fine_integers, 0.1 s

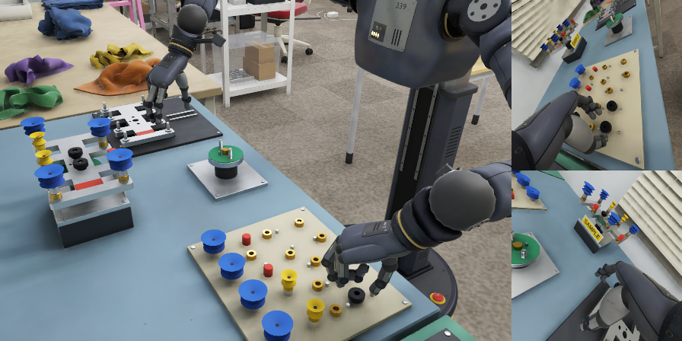R 612 -186 99, -1 0 -100, 92 38 0, 88, tips 15 -5 124, 24 98 126, 6 98 125, -10 40 66, -22 40 59. L 544 430 41, 0 0 -100, -58 82 0, 35, tips 15 -22 124, 24 -72 125, 6 -72 125, -10 -40 66, -21 -39 60. Base. Camera 934 791 547, -42 -74 -52, -87 49 1
61187,-18581,9863,-17417,-26055,-9,8816,1486,-487,12441,2378,9830,12551,607,9828,12542,-984,4013,6619,-2165,3960,5931,54375,43037,4094,-9487,29946,-44,3540,1504,-2174,12426,2361,-7245,12517,583,-7182,12531,-1028,-4011,6614,-2086,-3915,5968,0,0,0

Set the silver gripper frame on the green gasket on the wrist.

62803,-23497,9348,-19246,-24845,-25,8853,1473,-461,12446,2396,9909,12528,603,9847,12542,-996,4014,6577,-2149,3961,5942,54367,43077,4082,-9487,29945,-42,3579,1513,-2161,12426,2358,-7271,12514,580,-7201,12537,-1044,-4023,6604,-2039,-3918,5974,-6,0,3
